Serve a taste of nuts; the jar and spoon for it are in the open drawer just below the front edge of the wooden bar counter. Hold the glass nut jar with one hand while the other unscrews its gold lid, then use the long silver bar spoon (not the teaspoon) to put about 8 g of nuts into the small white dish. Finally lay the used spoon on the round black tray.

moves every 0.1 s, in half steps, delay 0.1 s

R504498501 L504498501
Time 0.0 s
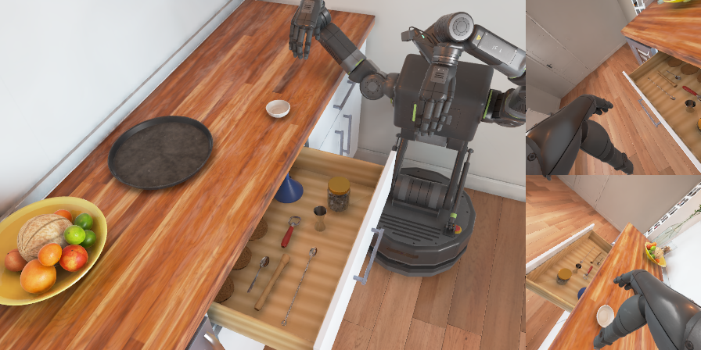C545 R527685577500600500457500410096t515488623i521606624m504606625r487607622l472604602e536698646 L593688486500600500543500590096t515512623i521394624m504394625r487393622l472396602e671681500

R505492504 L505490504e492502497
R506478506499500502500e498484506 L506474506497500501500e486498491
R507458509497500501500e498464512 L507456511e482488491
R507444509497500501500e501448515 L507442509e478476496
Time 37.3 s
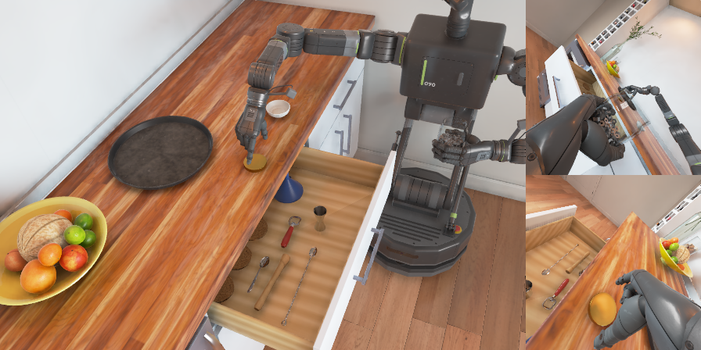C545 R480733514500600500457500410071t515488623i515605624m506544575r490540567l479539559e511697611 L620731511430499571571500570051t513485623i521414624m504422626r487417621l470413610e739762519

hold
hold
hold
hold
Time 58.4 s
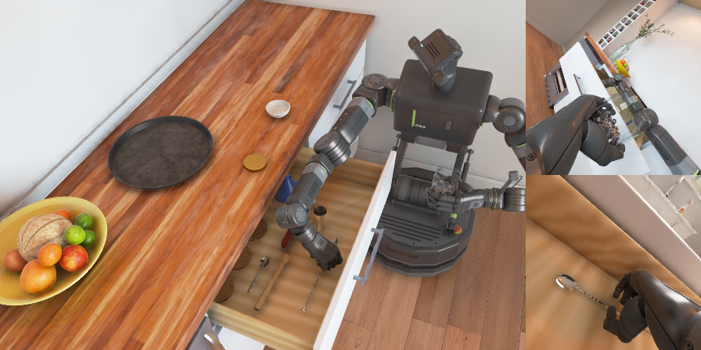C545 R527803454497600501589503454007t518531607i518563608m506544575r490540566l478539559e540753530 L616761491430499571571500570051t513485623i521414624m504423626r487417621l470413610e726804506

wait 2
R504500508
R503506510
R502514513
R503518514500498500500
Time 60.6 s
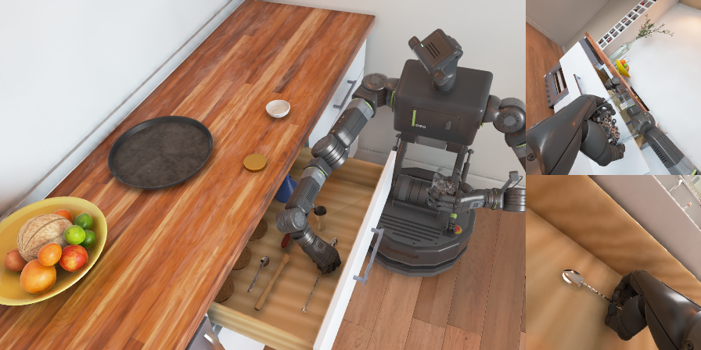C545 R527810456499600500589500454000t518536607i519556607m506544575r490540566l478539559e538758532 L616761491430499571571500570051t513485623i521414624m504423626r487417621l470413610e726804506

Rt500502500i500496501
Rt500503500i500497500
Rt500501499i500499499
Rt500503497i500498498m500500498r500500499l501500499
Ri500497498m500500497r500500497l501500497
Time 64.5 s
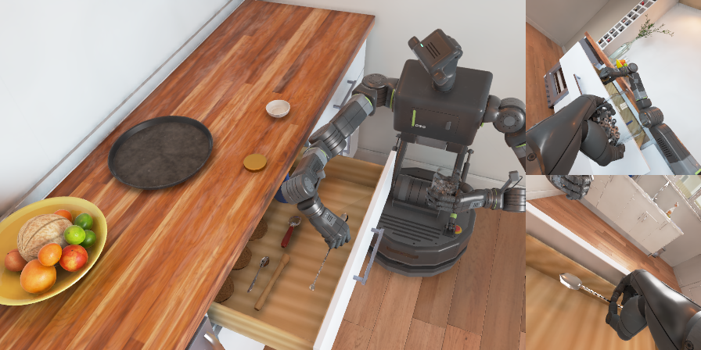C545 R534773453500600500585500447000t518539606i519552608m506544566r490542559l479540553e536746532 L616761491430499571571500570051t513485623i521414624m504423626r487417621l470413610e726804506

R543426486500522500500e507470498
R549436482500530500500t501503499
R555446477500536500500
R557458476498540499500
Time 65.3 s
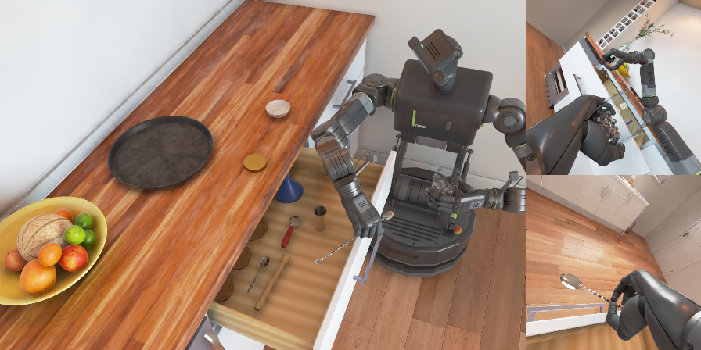C545 R555754444500600500552500415000t518539606i519552608m506544566r490542559l479540553e538741532 L616761491430499571571500570051t513485623i521414624m504423626r487417621l470413610e726804506

R545490499498538499500
R531494503500528500500
R520494503501518498500
R509496503501508498500
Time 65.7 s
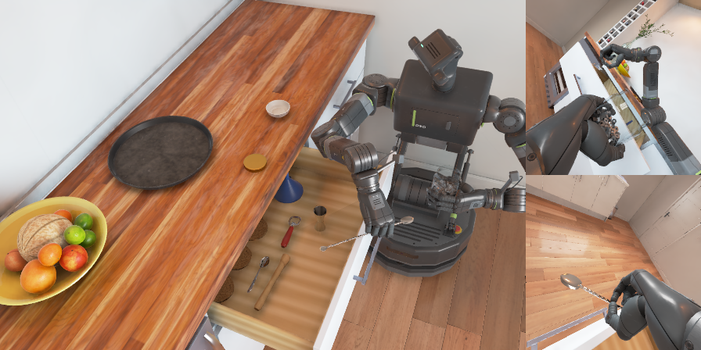C545 R563752443500600500531500405000t518539606i519552608m506544566r490542559l479540553e538742532 L616761491430499571571500570051t513485623i521414624m504423626r487417621l470413610e726804506

hold
hold
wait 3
R497496503
hold
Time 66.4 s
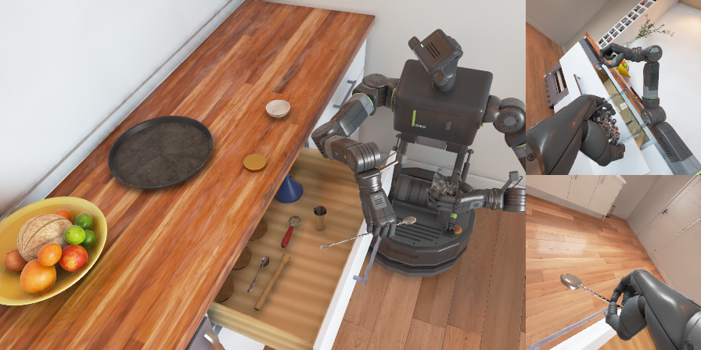C545 R564752443501600500529500404000t518539606i519552608m506544566r490542559l479540553e538742531 L616761491430499571571500570051t513485623i521414624m504423626r487417621l470413610e726804506

R497496501
hold
hold
hold
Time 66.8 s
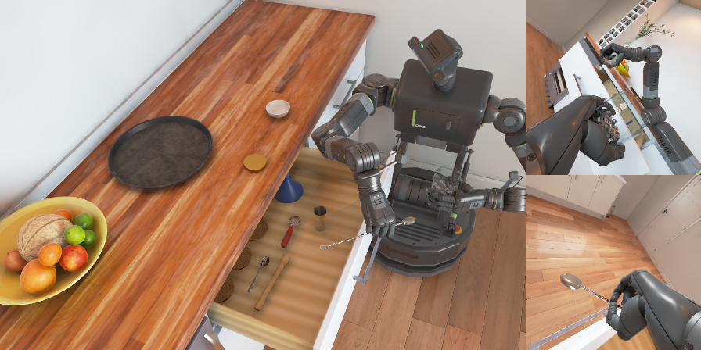C545 R563752443501600500529500404000t518539606i519552608m506544566r490542559l479540553e538742531 L616761491430499571571500570051t513485623i521414624m504423626r487417621l470413610e726804506

R501490504 L501490504496500499500
R502476507497502501500e511486500 L501478504e496482501
R502458507e522470504 L502460505e494466506
R503442510497500501500e532454505 L502444507e493450513
R501438509e538444505 L502440507496500499500e492442510
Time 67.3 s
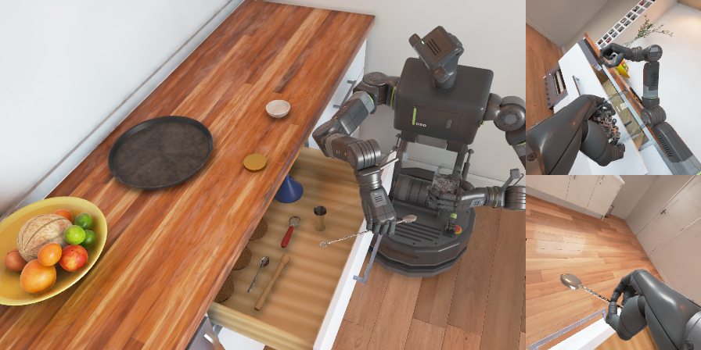C545 R563748443500600499528499404000t518539606i519552608m506544566r490542559l479540553e540739532 L616757491430500571571501570051t513485623i521414624m504423626r487417621l470413610e725801507

R499436504e541436504 L499434504e492438506
R499442502e538436507 L497440501e491440507
R499450502e533440507 L499446502e494444511
R499456504e531444508 L499452502e494448513
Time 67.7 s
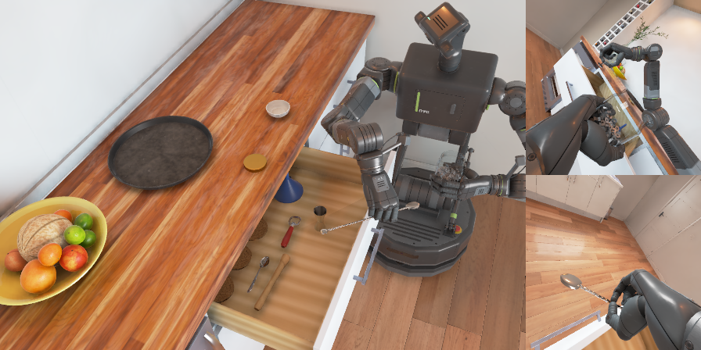C545 R564735444500600499529499404000t518539606i519552608m506544566r490542559l479540553e547727533 L616746492430500571571502570051t513485623i521414624m504423626r487417621l470413610e724789509

R499454502e531442508 L499450502e494448511
R499454502e531440508 L499450502e492448510
R499456502e532440506 L499454502e494450511
R497458503e532440506 L499454504e494450511
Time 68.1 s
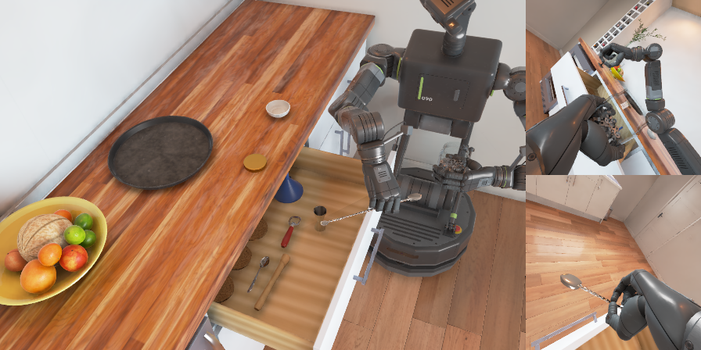C545 R564727444500600499529499404000t518539606i519552608m506544566r490542559l479540553e553716535 L616737491430500571571502570051t513485623i521414624m504423626r487417621l470413610e723780512

R499456502e534436505 L497452501e492450510
R499456502e536432506 L497452501e492450510
R499458502e539430504 L497454501501500498500e492450510
R497466501e539430504 L499458502e492452512
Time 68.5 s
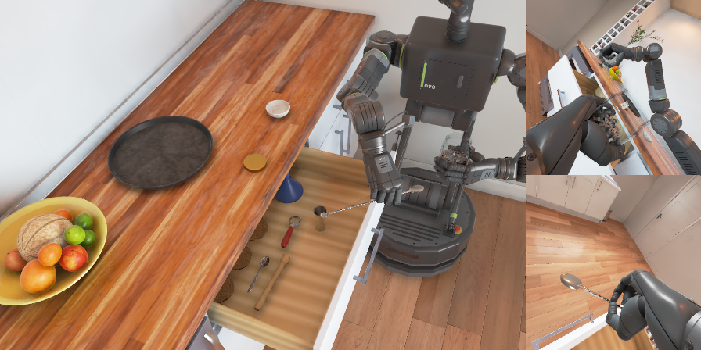C545 R564719444500600499529499404000t518539606i519552608m506544566r490542559l479540553e559703536 L616729491430500571571502570051t513485623i521414624m504423626r487417621l470413610e722770514

R499476502500500500500e534440505 L499470502e491460514
R497492503e523464499 L498484499
R499500504500500500500e513486498 L497494501e496494501
Le497504495
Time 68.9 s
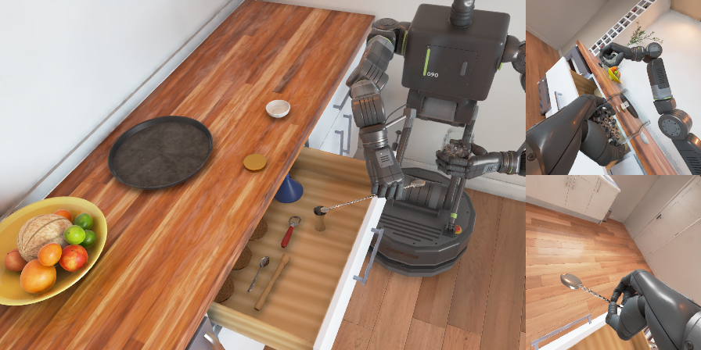C545 R563714443500600500529500404000t518539606i519552608m506544566r490542559l479540553e565692537 L616723491430500571571501570051t513485623i521414624m504423626r487417621l470413610e720763518

R499496504
hold
hold
R500494506500500500500
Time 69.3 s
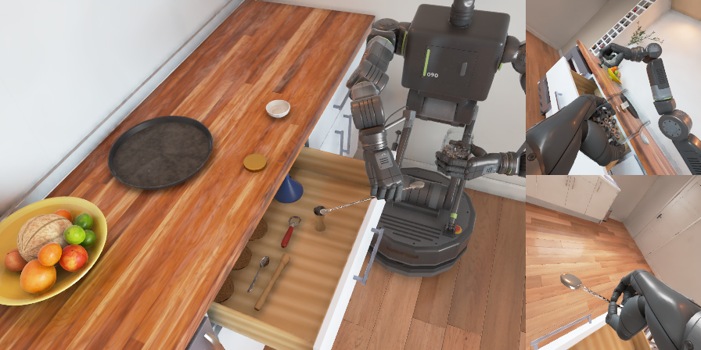C545 R563715443500600500529500404000t518539606i519552608m506544566r490542559l479540553e565693537 L616724491430500571571501570051t513485623i521414624m504423626r487417621l470413610e720763518

hold
Re494484504
hold
Re489484507
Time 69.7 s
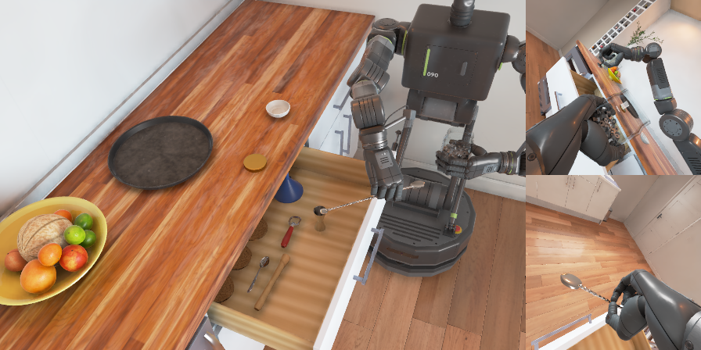C545 R563715443500600500529500404000t518539606i519552608m506544566r490542559l479540553e565692537 L616724491430500571571501570051t513485623i521414624m504423626r487417621l470413610e720763518

hold
Re494482504
Re494484506
Re494482506
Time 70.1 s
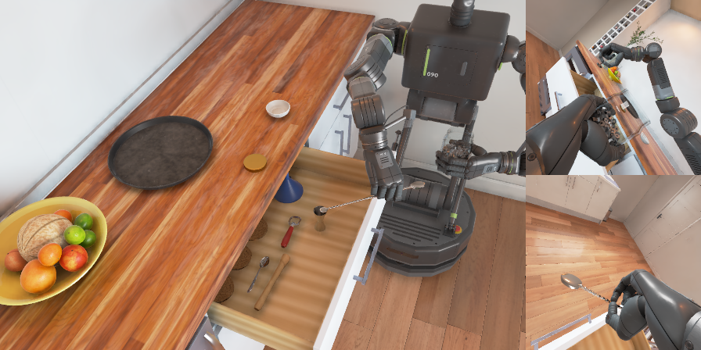C545 R563715443500600500529500404000t518539606i519552608m506544566r490542559l479540553e563689539 L616724491430500571571501570051t513485623i521414624m504423626r487417621l470413610e720763518

hold
R500496506e496484505
Re496484505
Re498480506
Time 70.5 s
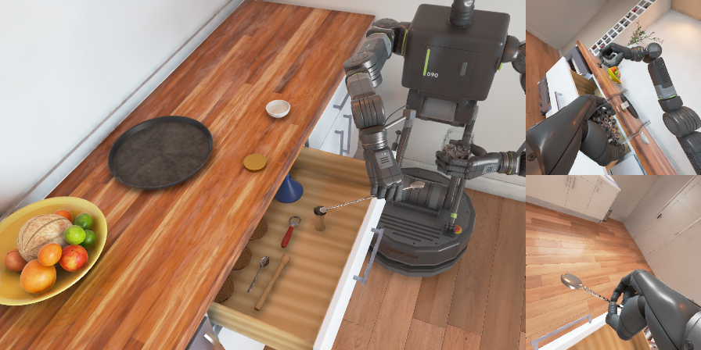C545 R563715443500600500529500404000t518539606i519552608m506544566r490542559l479540553e561687540 L616724491430500571571501570051t513485623i521414624m504423626r487417621l470413610e720763518

hold
Re506482502
hold
hold
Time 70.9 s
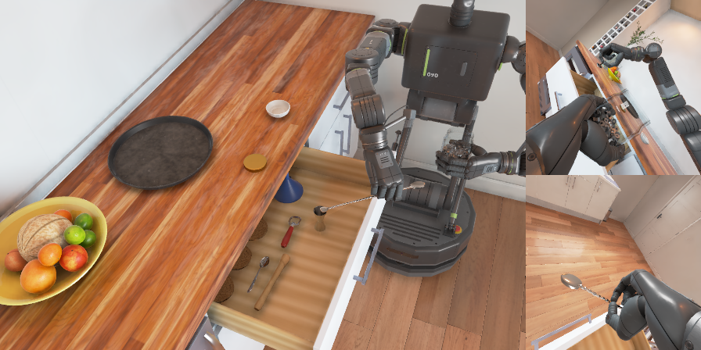C545 R563715443500600500529500404000t518539606i519552608m506544566r490542559l479540553e561683541 L616723491430500571571501570051t513485623i521414624m504423626r487417621l470413610e720763517

hold
hold
R489500515501504498500
R474502527499510497500
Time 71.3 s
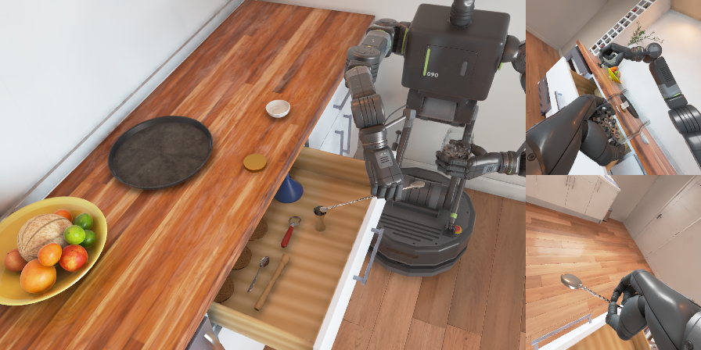C545 R563715443500600500529500404000t518539606i519552608m506544566r490542559l479540553e561682541 L616724491430500571571501570051t513485623i521414624m504423626r487417621l470413610e720763518

R449504548499518497500
R432508566499526496500
R417510580497532495500e393490589
R412512585497534495500e406488596
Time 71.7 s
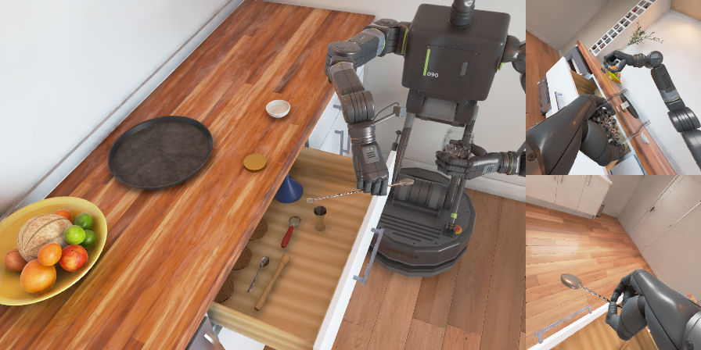C545 R555716450502600500518499402000t518539606i519552608m506544566r490542559l479540553e545682551 L616724491430500571571501570051t513485623i521414624m504423626r487417621l470413610e720763518

R408514588498536493500
R409514586498536493500
R409514586500536494500
R409512586500536494500e451504585
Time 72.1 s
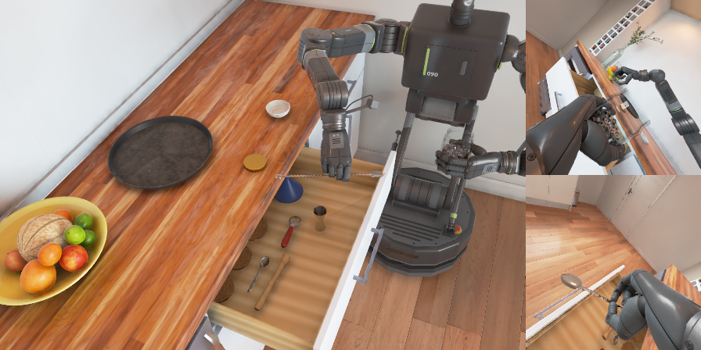C545 R537719467506600497493497400000t518539606i519552608m506544566r490542559l479540553e527680570 L616723491430500571571501570051t513485623i521414624m504423626r487417621l470413610e720763518

R408512588500536494500e458506585
R408514588498536493500e463508587
R409514586497536495500e469512582
R409514586499536496500e475514576
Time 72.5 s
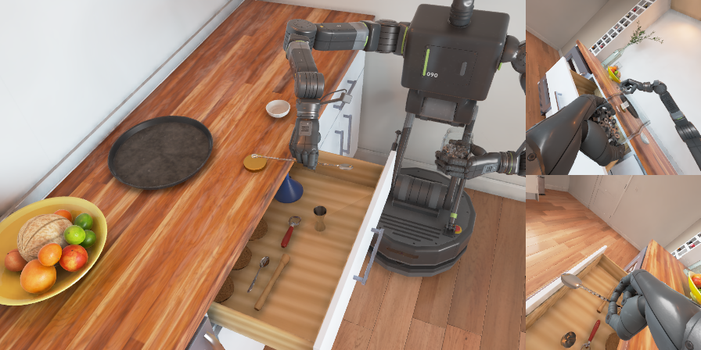C545 R519723483509599494469497405000t518539606i519552608m506544566r490542559l479540553e518682588 L615724491430500571571501570051t513485623i521414624m504423626r487417621l470413610e720763517

R409512586499536496500e480514574
R409514586500536494500e484520575
R409512586498536493500e488518570
R410514584499536496500e492520565
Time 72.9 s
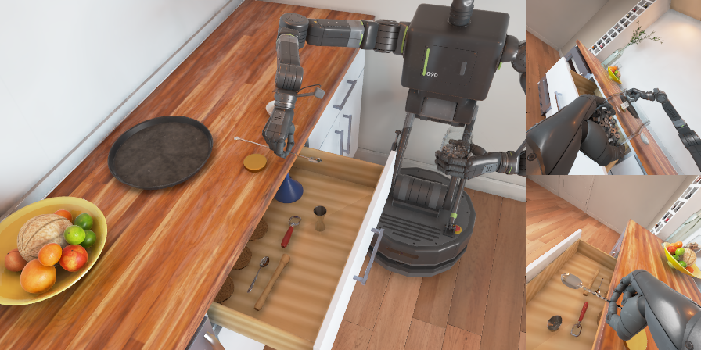C545 R500726500511599490446498416000t518539606i519552608m506544566r490542559l479540553e514685604 L615723491430500571571501570051t513485623i521414624m504423626r487417621l470413610e720763517

R410512584499536496500e495518559
R411514585499536496500e497522556
R412516583499534496500e499522550
R418516578499532496500e501516542
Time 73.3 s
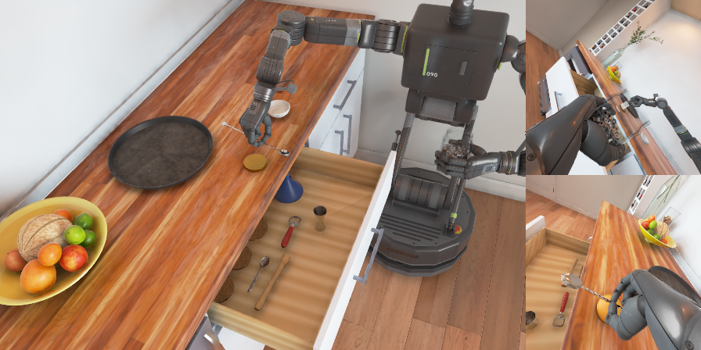C545 R482729516512598487427500431000t518539606i519552608m506544566r490542559l479540553e512689617 L615724491430500571571501570051t513485623i521414624m504423626r487417621l470413610e720763517

R432522566499528496500
R450530549499522497500
R475536525
R490540511500504500500
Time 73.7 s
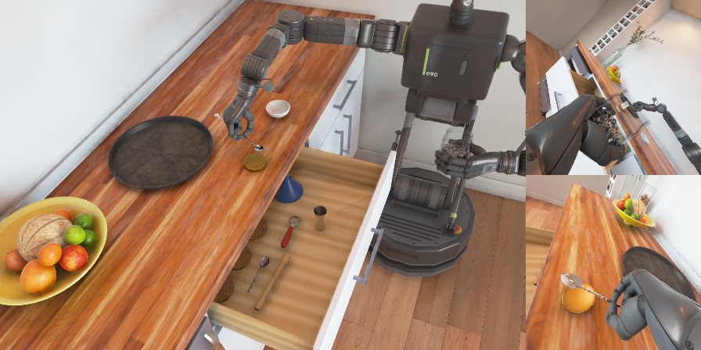C545 R468734529512598483415502447000t518539606i519552608m506544566r490542559l479540553e512692624 L615723491430500571571501570051t513485623i521414624m504423626r487417621l470413610e720763517

R501530504
R503518503
R504506501
hold
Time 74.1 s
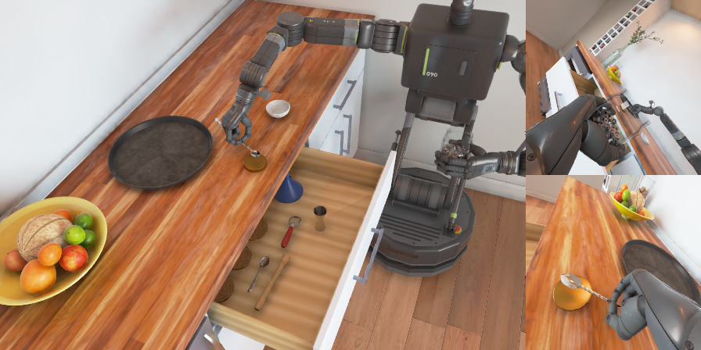C545 R466741531512598483414502448000t518539606i519552608m506544566r490542559l479540553e512694625 L615723491430500571571501570051t513485623i521414624m504423626r487417621l470413610e720763517

hold
hold
hold
hold
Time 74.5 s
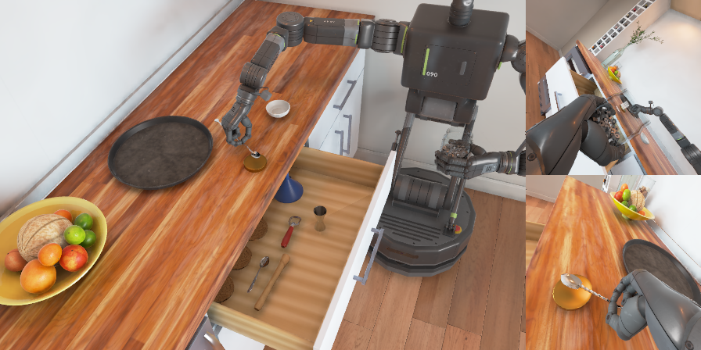C545 R466742530512598483415502448000t518539606i519552608m506544566r490542559l479540553e512694625 L615723491430500571571501570051t513485623i521414624m504423626r487417621l470413610e720763517

R506494500
R507494498
hold
hold
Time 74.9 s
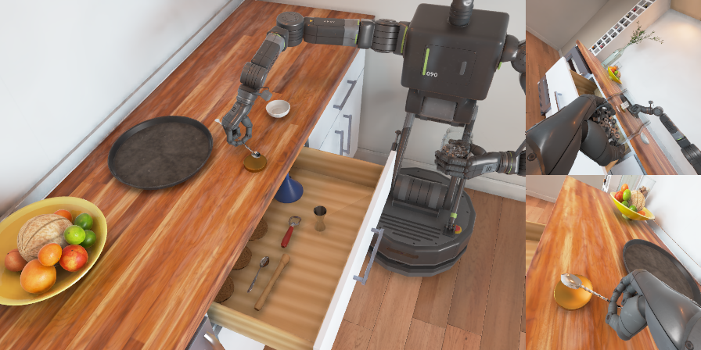C545 R467741530512598483415502448000t518539606i519552608m506544566r490542559l479540553e512694625 L615723491430500571571501570051t513485623i521414624m504423626r487417621l470413610e720763517

hold
R501500503
R502504501502500501500
R500510500503500503500
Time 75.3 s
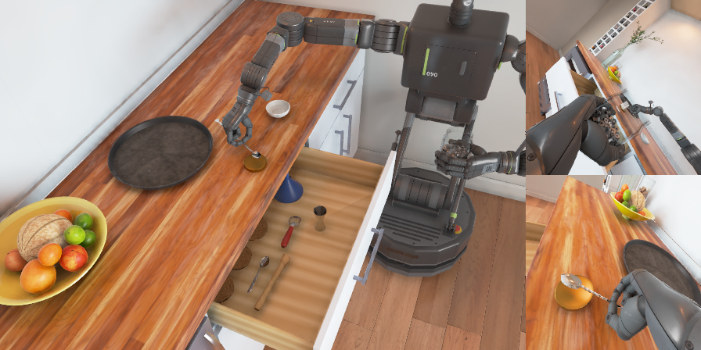C545 R467741530512598483415502448000t518539606i519552608m506544566r490542559l479540553e512694625 L615723491430500571571501570051t513485623i521414624m504423626r487417621l470413610e720763517

R501514498503500503500t500502499i501495496
R500516500503500503500
R500514500503500503500
R500510500
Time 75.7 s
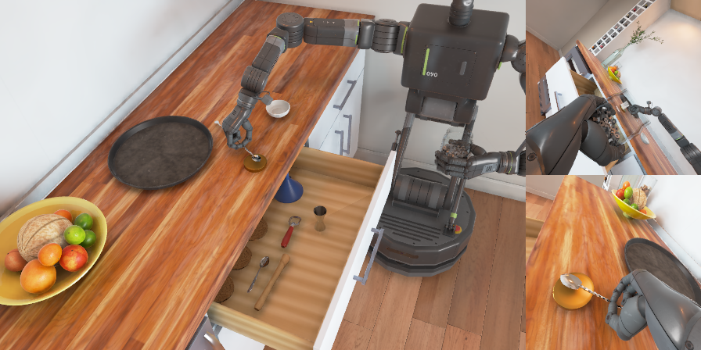C545 R466745530511598485414502448000t518538606i520552608m506544566r490542559l479540553e512695623 L615723491430500571571501570051t513485623i521414624m504423626r487417621l470413610e720763517

R502506501i501496498
R502502501502500501500t500501500i500499499
Rt500499500i500501500
Rt500498500
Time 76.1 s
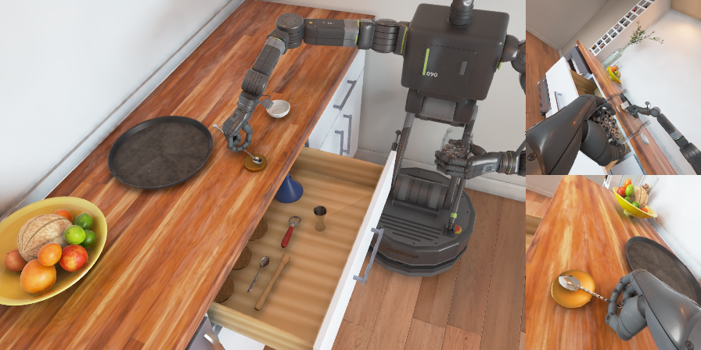C545 R466747530510599487414501448000t518538606i520552608m506544566r490542559l479540553e512695623 L615723491430500571571501570051t513485623i521414624m504423626r487417621l470413610e720763517

Rt500497500i500502500
Rt500497500i499503500
Rt500494501i499509500m500500503r500500502l500500502
Rt499489501i498513500m500500505r500499505l500500503
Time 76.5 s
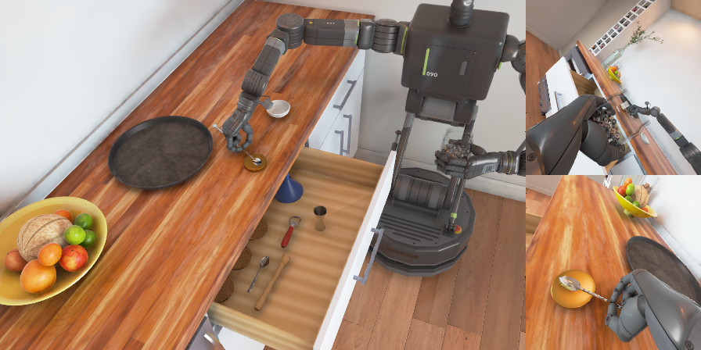C545 R466747530510599487415502448000t518535606i519555608m506544566r490542559l479540553e512695622 L615723491430500571571501570051t513485623i521414624m504423626r487417621l470413610e720763517

Rt499489500i498513500m500500506l500500503
Rt499494500r500498503l500500503
Rm500500503r500500502
Rr500500502
